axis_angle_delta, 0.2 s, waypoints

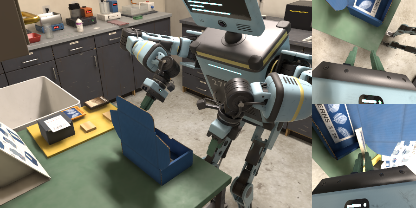R 536 -112 1013, 73 -2 -69, 69 -1 73, 7. L 529 241 1022, 6 -27 -96, -99 -17 -2, 39. Base. Camera 1094 653 1562, -56 -68 -48, -75 66 -5

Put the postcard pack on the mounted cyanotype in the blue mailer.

right position: 0.6 5.9 -0.1; rotation: 0.55 -0.55 0.63 0.5; gripper: 0.0
left position: 0.0 0.0 0.0; rotation: -0.82 -0.57 0.06 0.1
